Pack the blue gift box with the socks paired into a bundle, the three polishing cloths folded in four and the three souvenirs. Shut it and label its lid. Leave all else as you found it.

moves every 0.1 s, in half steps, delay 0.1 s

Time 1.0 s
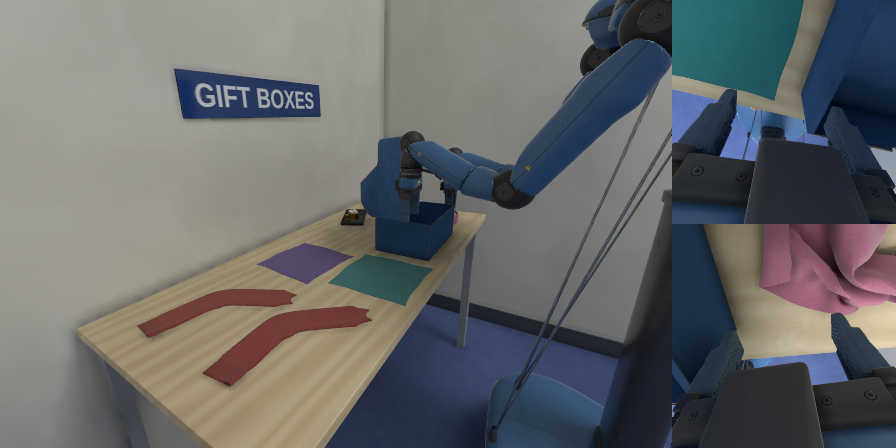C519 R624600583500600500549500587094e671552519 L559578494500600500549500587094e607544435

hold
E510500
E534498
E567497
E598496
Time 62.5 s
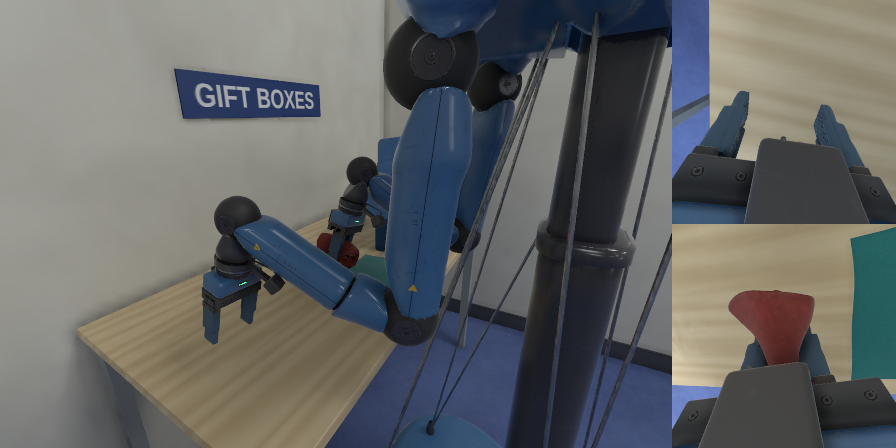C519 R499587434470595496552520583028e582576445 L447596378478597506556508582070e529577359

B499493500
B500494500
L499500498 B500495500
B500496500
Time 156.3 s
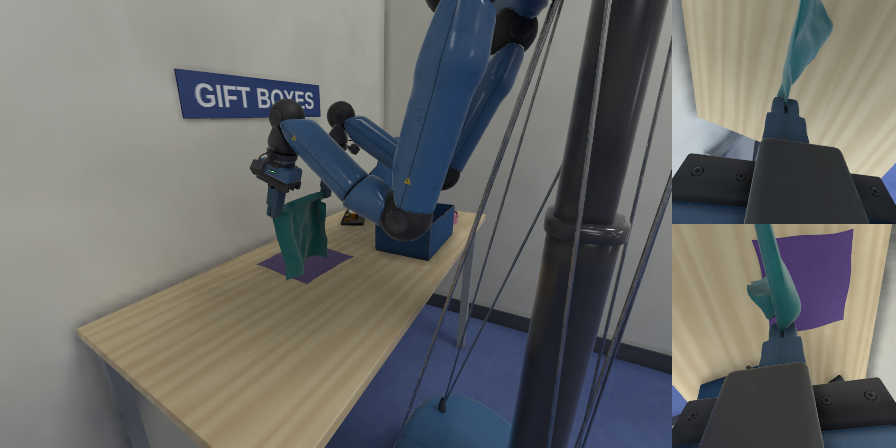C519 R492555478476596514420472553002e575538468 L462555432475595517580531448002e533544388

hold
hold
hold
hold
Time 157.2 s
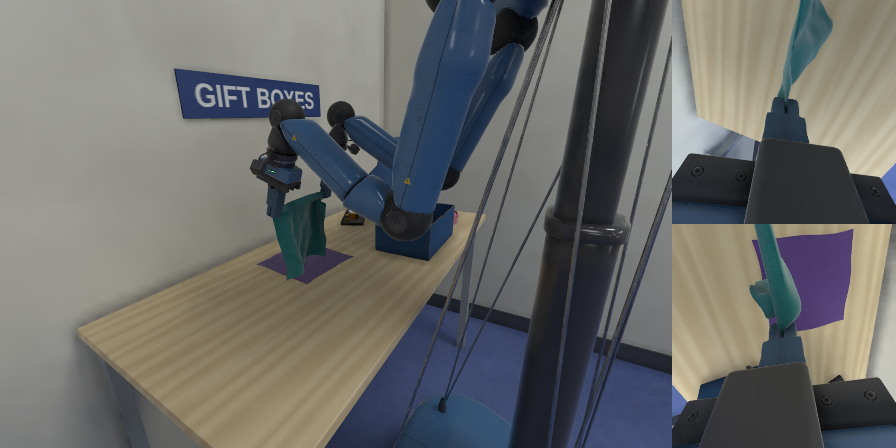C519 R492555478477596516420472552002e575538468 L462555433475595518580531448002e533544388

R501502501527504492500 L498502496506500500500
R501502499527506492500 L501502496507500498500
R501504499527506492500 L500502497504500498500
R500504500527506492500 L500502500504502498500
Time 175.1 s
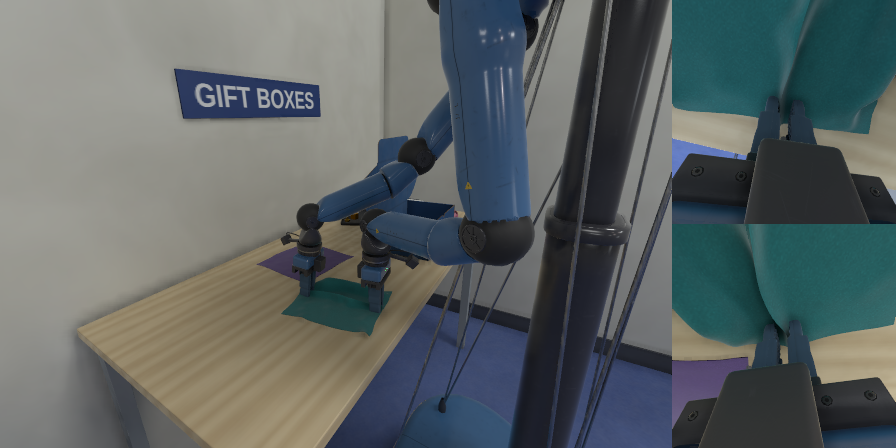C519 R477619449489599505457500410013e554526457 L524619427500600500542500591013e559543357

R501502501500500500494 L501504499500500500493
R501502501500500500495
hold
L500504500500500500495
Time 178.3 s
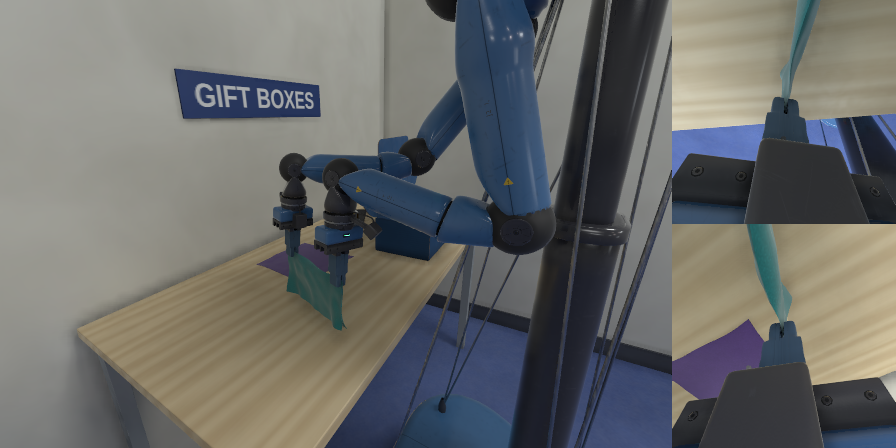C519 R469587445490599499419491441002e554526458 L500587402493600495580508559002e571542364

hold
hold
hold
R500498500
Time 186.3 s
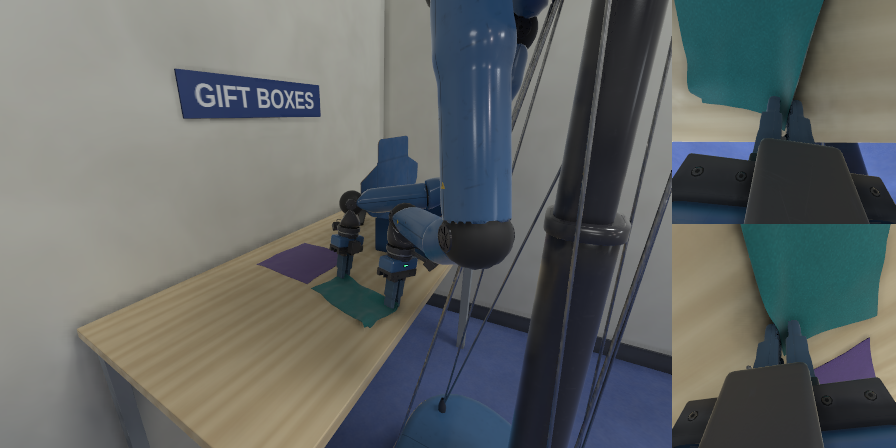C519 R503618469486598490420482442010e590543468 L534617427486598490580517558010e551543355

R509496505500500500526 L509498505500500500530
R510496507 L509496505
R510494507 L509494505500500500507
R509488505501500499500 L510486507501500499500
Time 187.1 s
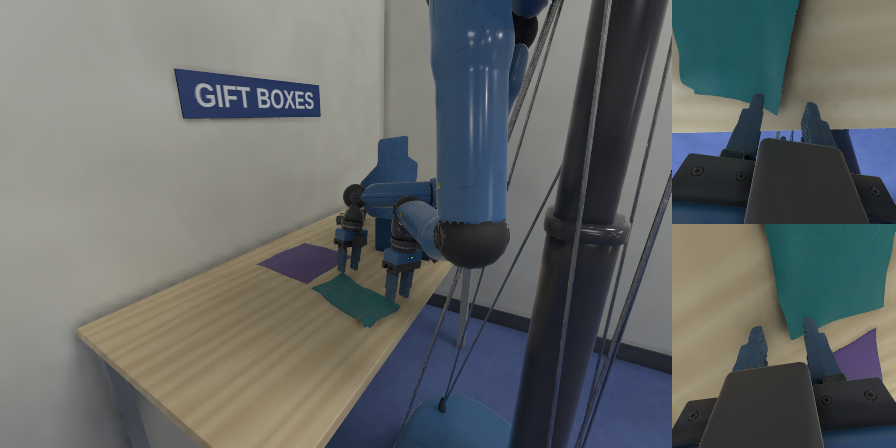C519 R507613472487599491420485442040e593544468 L538613430488599491580515558041e550543356

R509474505503500497500 L509474505501500496503
R504484504 L506484503
R501494501 L501494501501500499500
hold
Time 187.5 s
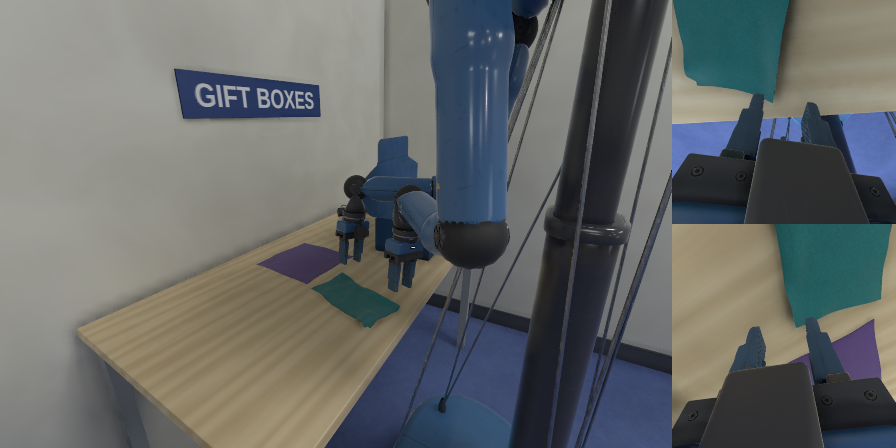C519 R509607474489599493420487442044e595544468 L540607431490599492580513558041e550543356

hold
hold
hold
R504498498500512497500 L486498495501514499500
R510496496500526494500 L471496487503526497500
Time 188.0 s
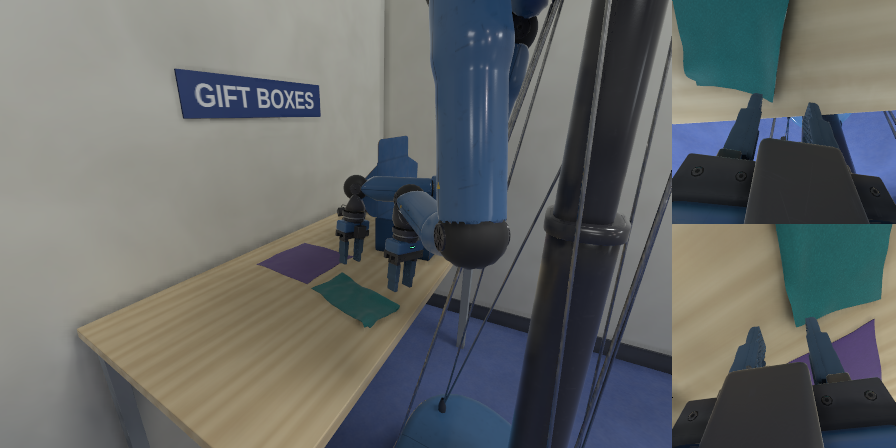C519 R509607474490599493420487442044e594544468 L540607431490599493580512558044e550543356

R513496493501530493500 L463496481504530496500
R514494491501530493500 L460494481506532497500
R514494491500530494500 L459494483506532497500
R515496493500530494500 L457496484504530496500
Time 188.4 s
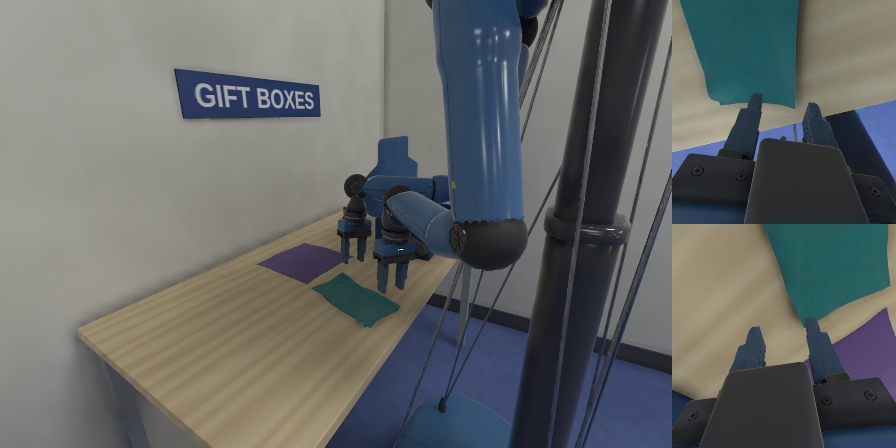C519 R512606472493600495409492460044e595544468 L532606428492600498591508540044e555542352

R517498494498532493500 L457496487504530496500
R515498493498532493500 L459496491503532497500
R514498488498532496500 L460500495503534497500
R512500484497534497500 L459502500503536497500
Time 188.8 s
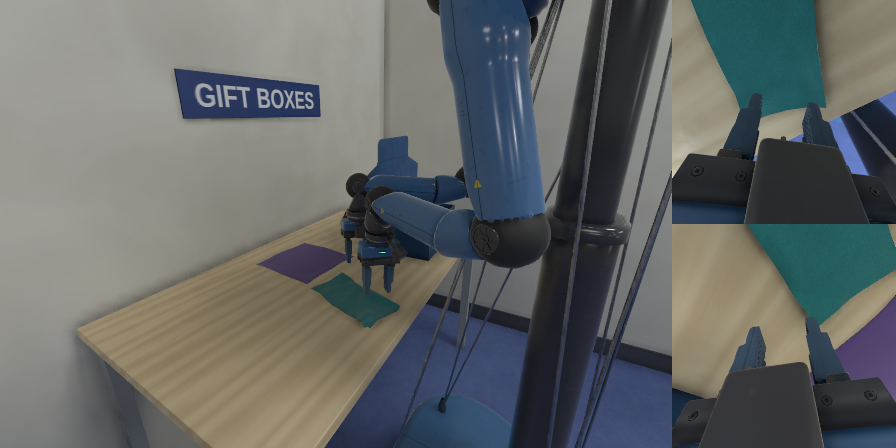C519 R515605471496600496402495480044e597545467 L524605425496600502598504521044e562541353

R511502477497536497500 L458502501503536500500
R509502473497536497500 L458502504501536499500
R508504469499536499500 L458502507501536499500
R505504469499536499500 L461504507501536499500
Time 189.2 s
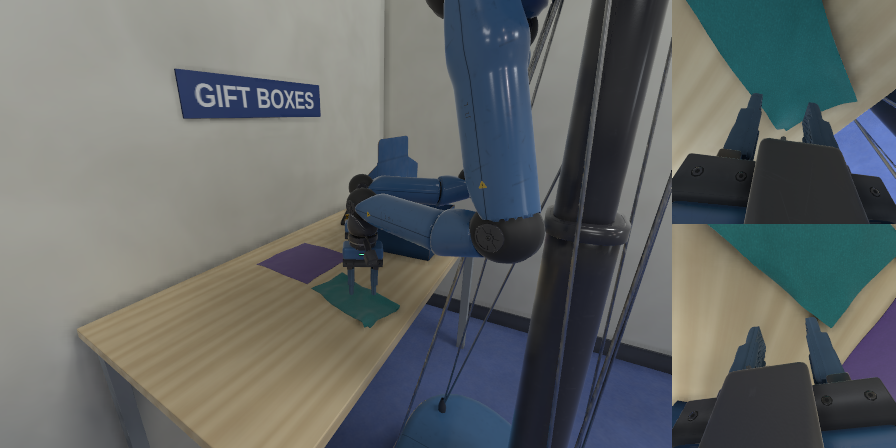C519 R517606467497600495400498507044e599545467 L515606425499600505600502494044e563543359

R505504469497536497500 L465504508501536499500
R505504469497536497500 L469504509501536499500
R503506470499536499500 L475506512501538499500
R502508472497536500500 L478508515500538500500
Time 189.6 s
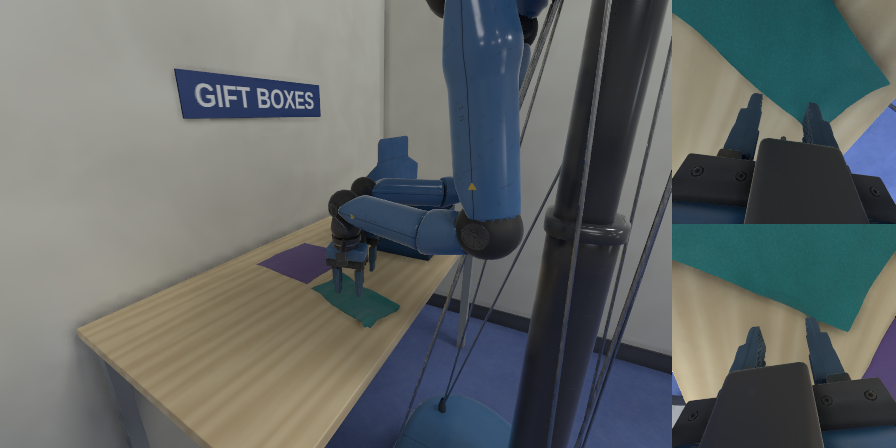C519 R519607459497600494407500537044e600545466 L506607427503600506593500463044e560544366

R501512470499536501500 L481510517500536500500
R501514470500538500500 L483514517500536500500
R501516473500538500500 L485514519501538501500
R498514473500538500500 L488514516501538501500
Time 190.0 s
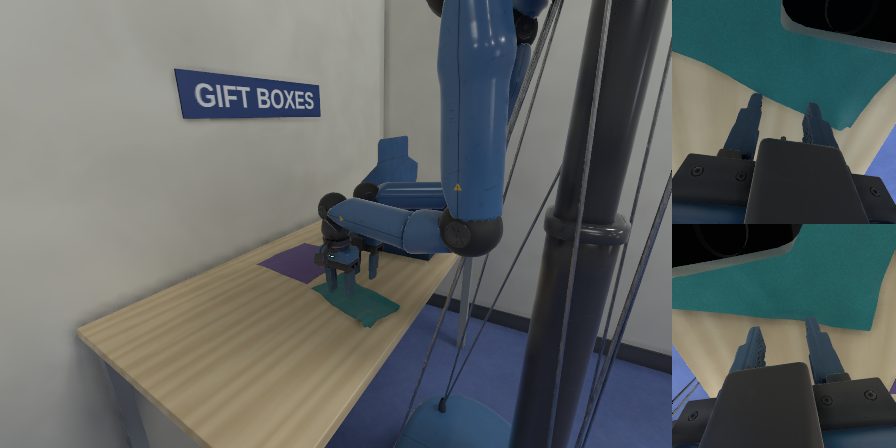C519 R519609453496600495422500562044e600545465 L501609431505600505579499438044e555545372

R499512477499538499500 L490512513500536500500
R500508483499534501500 L492508512500534500500
R500504492499520501500 L496504507500522500500
R500500497
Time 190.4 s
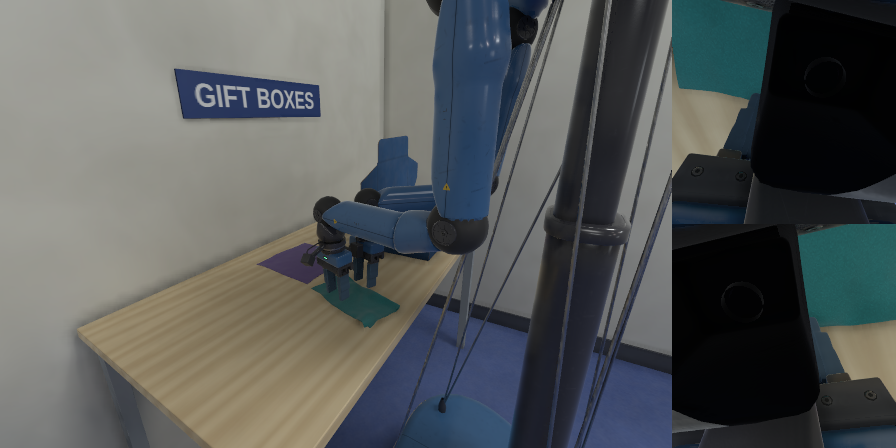C519 R518612448495600496440500580044e600545465 L499612434506600504561500421044e552546375

hold
R500500500500500500500
R500500500
R500500500
R500508500500498500500 L500508500500498500500
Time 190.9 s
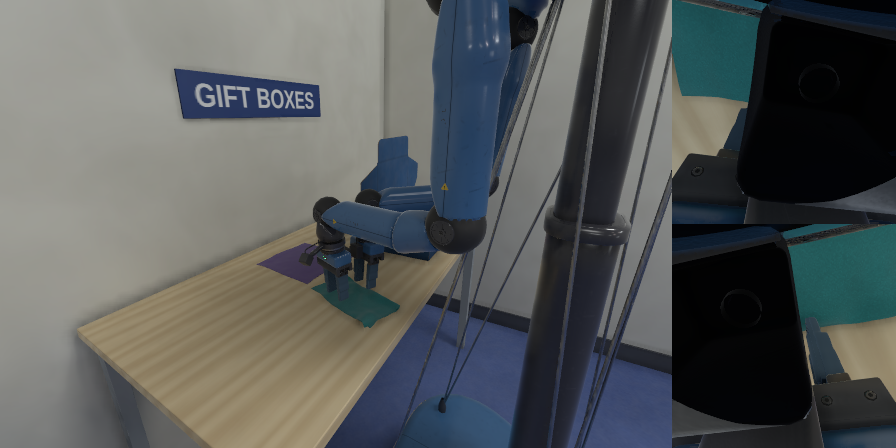C519 R518612447494600496444500583044e600545465 L499612434506600504556500417044e551546375

R500516500500496500504 L503516500500496500503
R500518500499496501500 L506520500501496499500
R500520500499496501506 L506520500501496499505
R501520501 L504518498
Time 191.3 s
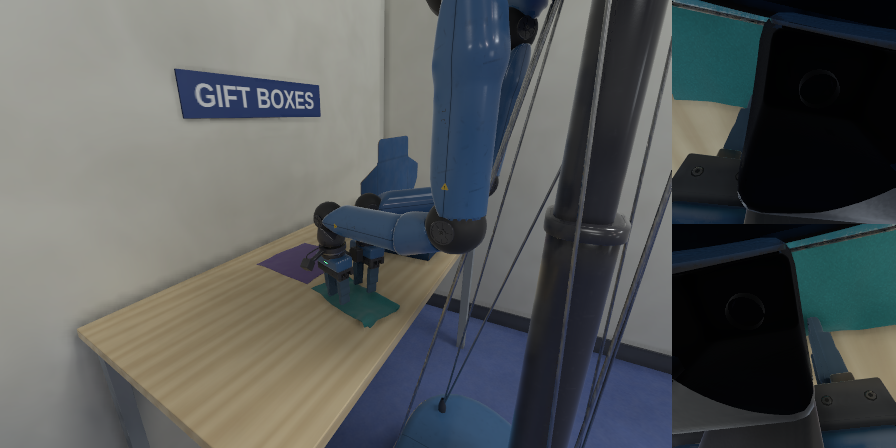C519 R518616447493600495442500582050e600545465 L500616434507600505558500418044e551546375

R500514500499496501500 L503514500501498499500
R500510500 L500512500
R500508500 L500508500500498500500
R500506500 L500504500
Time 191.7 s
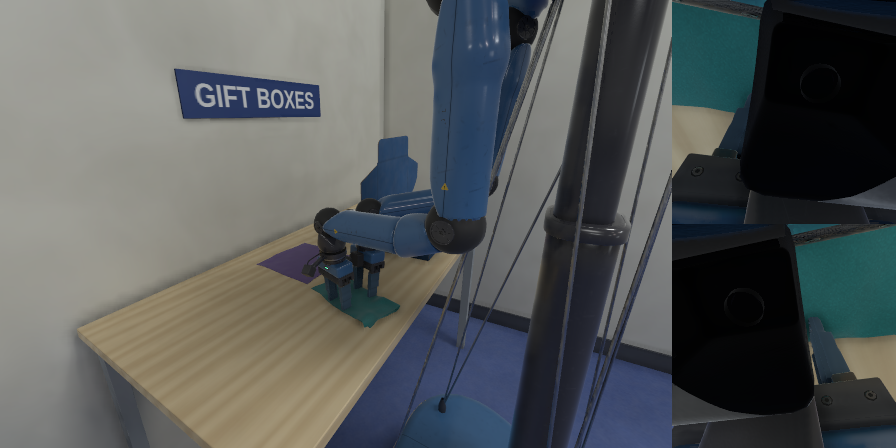C519 R518619448493600494440500580050e600545465 L500619434507600505559500419049e551546375

R500504500 L501504499
hold
hold
R500504500500500500490 L500504500500500500490
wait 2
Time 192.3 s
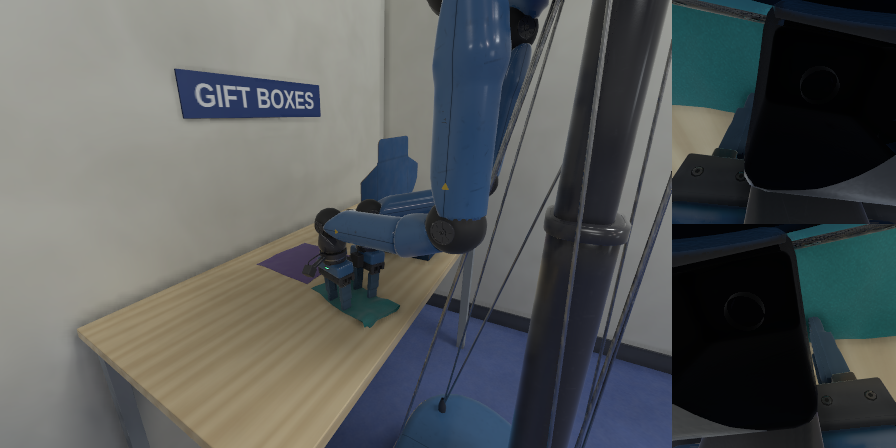C519 R518619448493600495441500580050e599545465 L500619434507600505560500420049e551546375

hold
hold
hold
R500502500500500500490 L501504499500500500490
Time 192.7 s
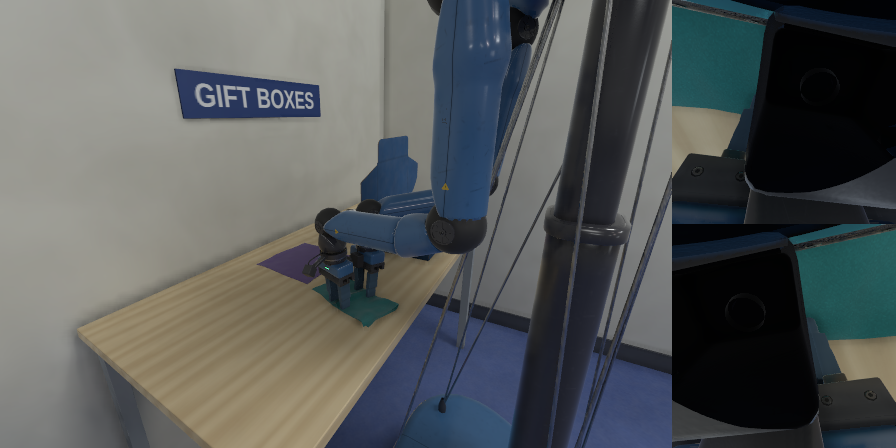C519 R518619448493600495440500580041e599545464 L500619434507600505560500420040e551546375

L501504499500500500490
L500504500
hold
R503504500500500500490 L500504500500500497492
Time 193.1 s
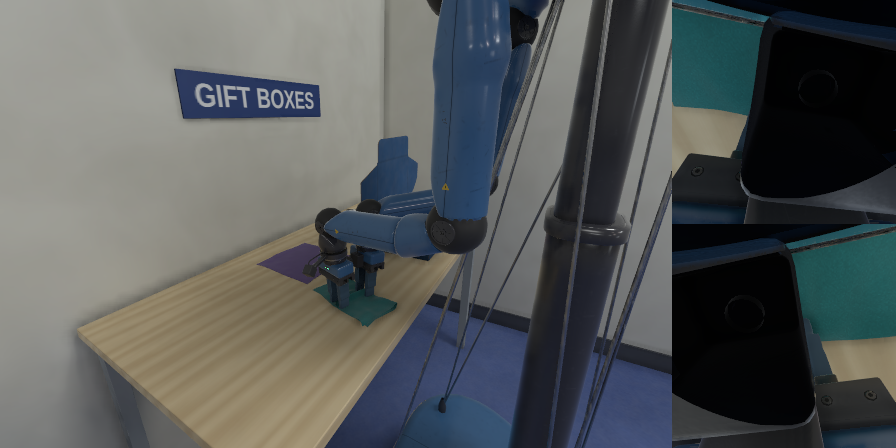C519 R518619448492600495440500580031e599545465 L500619434506600505560500420030e551546375

R503504500500500500490
L500504500500500500500
hold
hold
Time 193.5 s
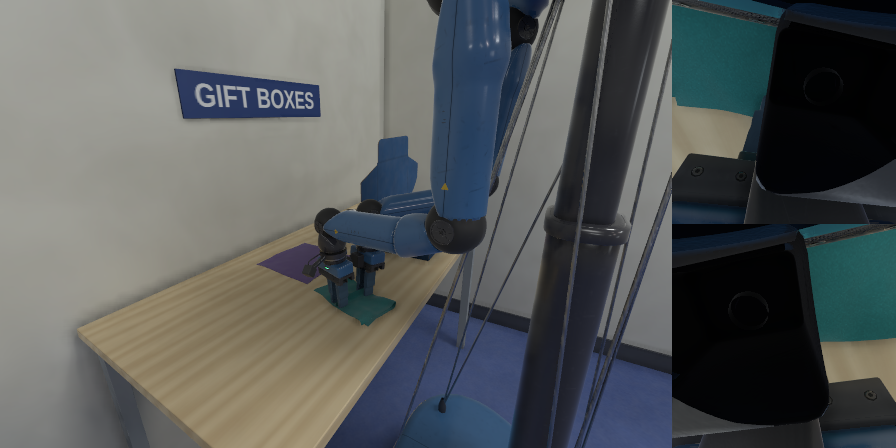C519 R518619447492600495440499580021e600545465 L500619434507600505560500420022e551546376

R501502501500500497492 L500504500500502500490
L500504500500502500490
hold
R500502500
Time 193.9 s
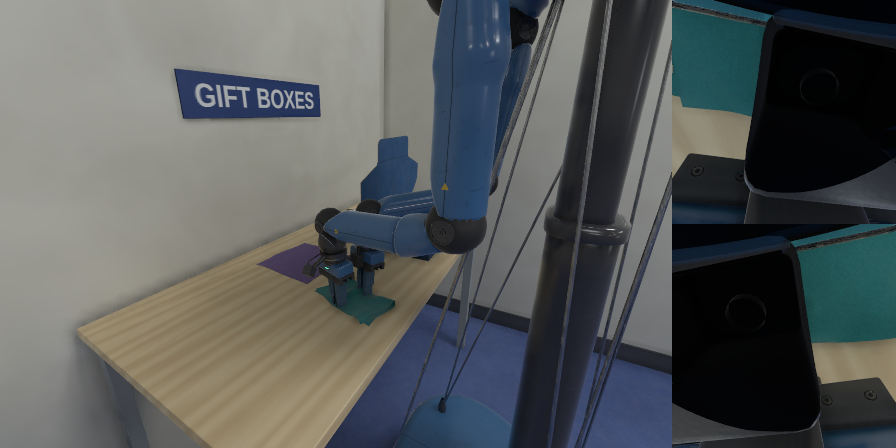C519 R518619447493600495440500580013e599545464 L500619434507600505559500419013e551546375

R500502500500500500494 L501504499500500500494
R500502500500500500493 L501504499500500500494
L500504500501500499494
hold
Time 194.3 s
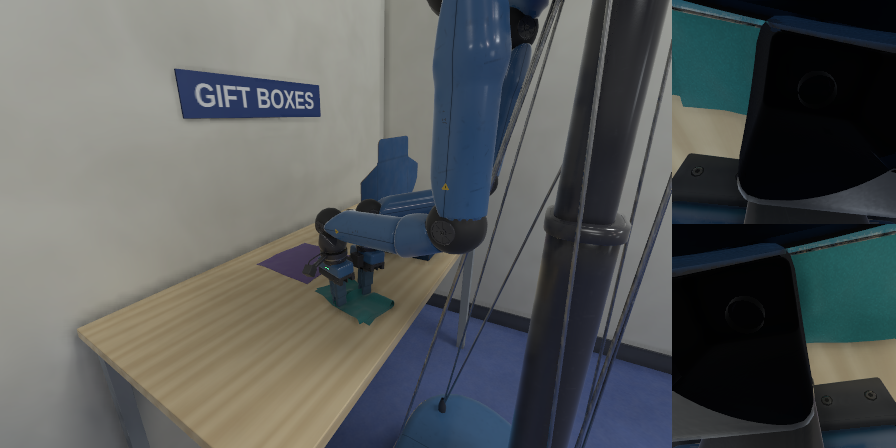C519 R518619447493600495440500580005e599545464 L500619434507600505559500419004e551546375

L500504500500500500495
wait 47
R501502501
hold
L500502500
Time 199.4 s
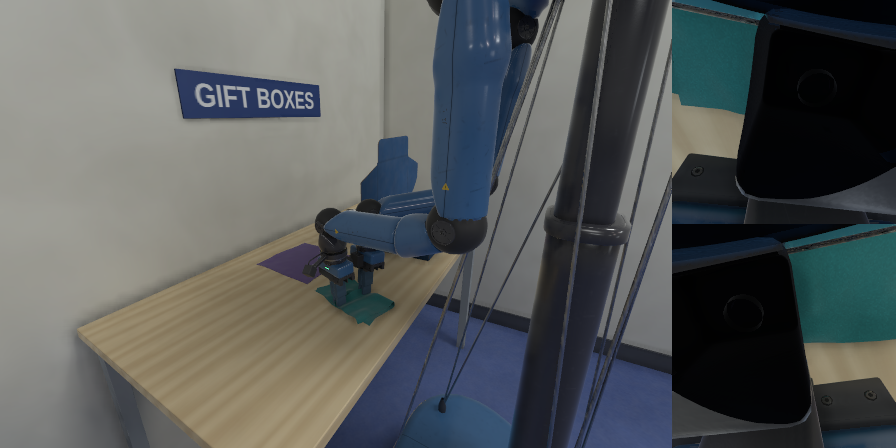C519 R518619447493600495441500580004e599545465 L500619434507600505559500420002e551546375

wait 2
R500492500 L500492500
R500482500 L500482500
R500474500 L500476500
R500472500 L500474500
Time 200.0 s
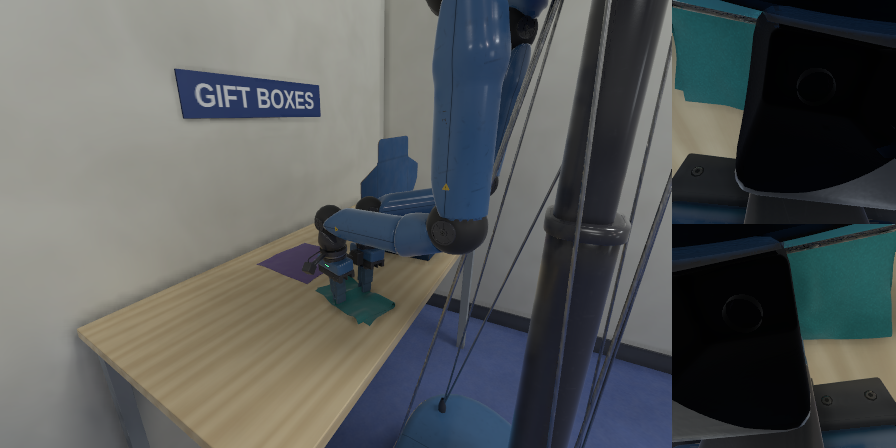C519 R518617448493600495440500580004e600545465 L500616434507600505559500419002e552546375

R500476500 L501476499
R500482500 L501480499
R500490500 L500490500
R500496500
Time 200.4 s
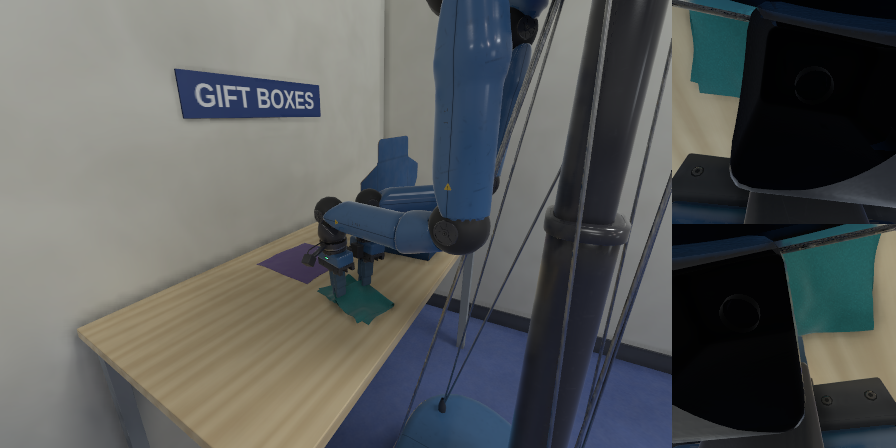C519 R518612448493600495440500580004e600545465 L500612434507600505559500419002e552546374

hold
hold
L500500500500500500513
L500502500500500500528
hold
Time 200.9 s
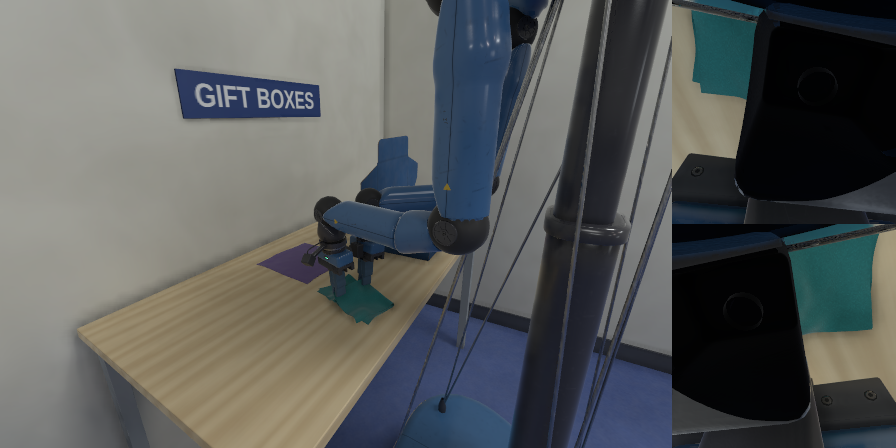C519 R518612448493600495440500580004e601545465 L500612434507600505559500419002e552546374

L500502500500500500540
L500504500500500500540
L500504500500500500533
L500502500
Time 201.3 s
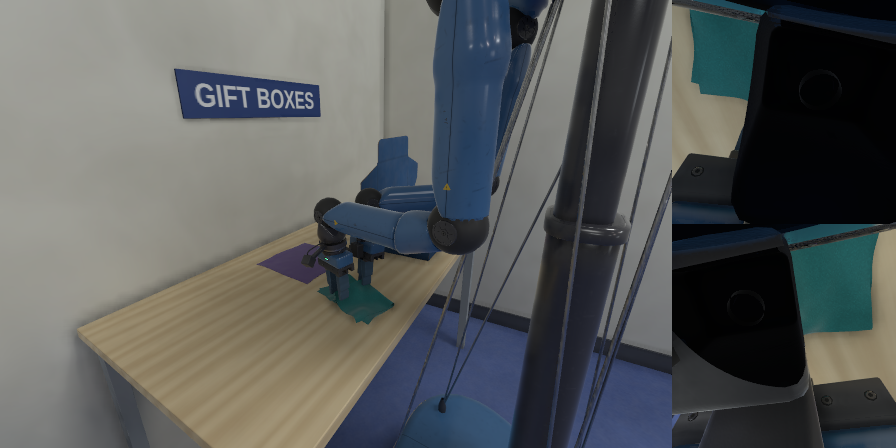C519 R518612448493600495440500580004e601545465 L500613434507600505559500419039e552546375

L500502500
hold
L501502499
hold
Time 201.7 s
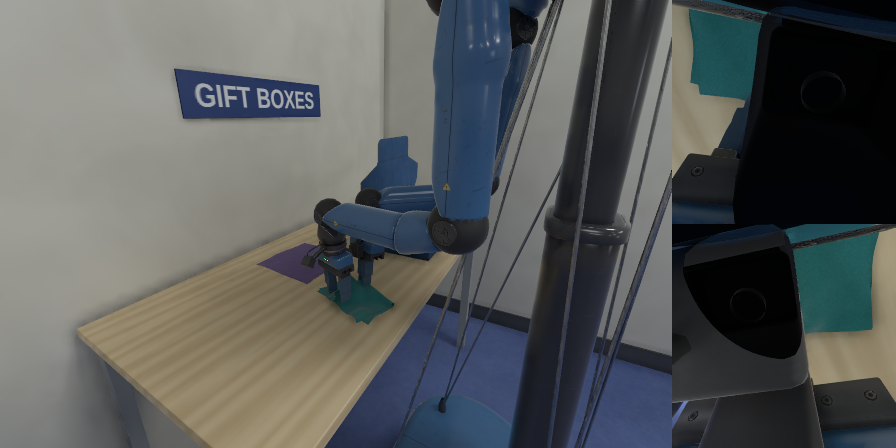C519 R518612448493600495440500580004e601545465 L500613434507600505559500419050e552546375

L500500500
R500498500 L500498500500500500492
R500492500
R500484500 L500496500500500500484
R501480499
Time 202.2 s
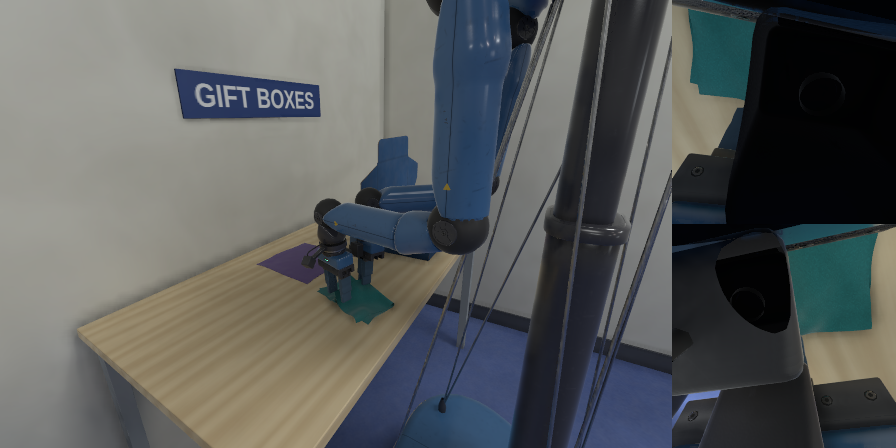C519 R518611448493600495440500580004e601545465 L500613434507600505559500419050e552546375

R501478499 L500494500500500500489
R500474500 L500488500
R501470501 L500482500
R500468500 L500476500
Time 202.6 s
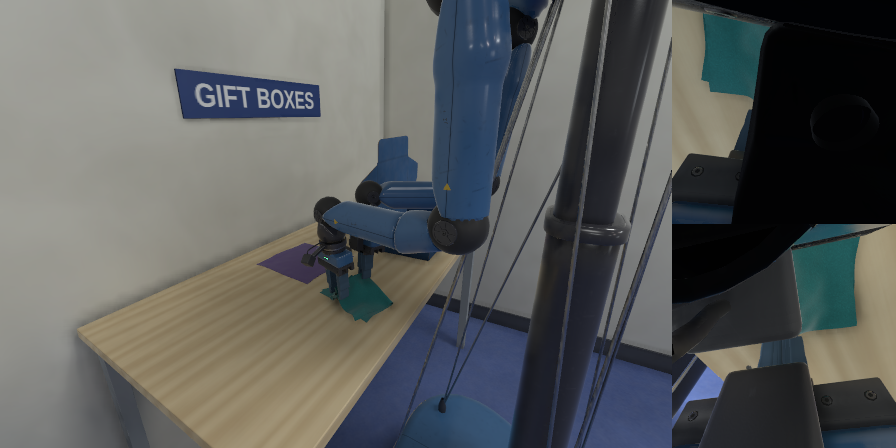C519 R518606447493600495440500580004e601545465 L500611434507600505559500419032e552546375

R500466500 L501470499500500500496
R500462500 L500466500
R500462500 L500464500500500500497
R500464500 L500462500
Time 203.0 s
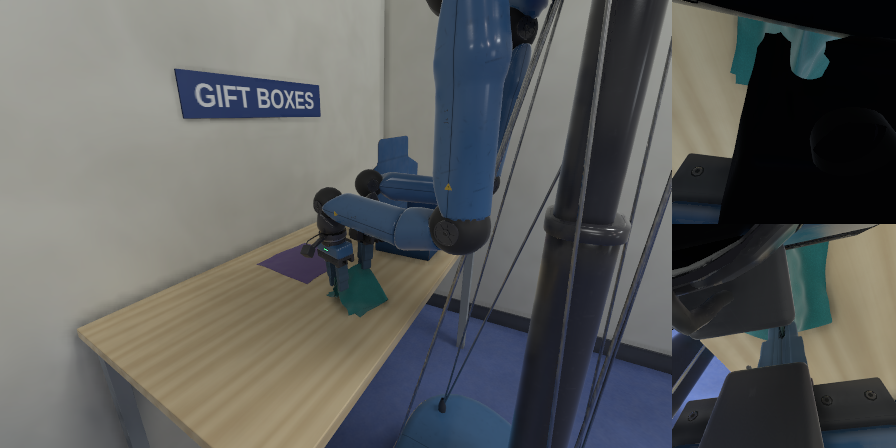C519 R518599448493600495440500580004e601545465 L500606434507600505559500419028e553546374

R500468500 L501466501
R500472500 L501472501
R500478500 L500478500
R500488500 L500486500
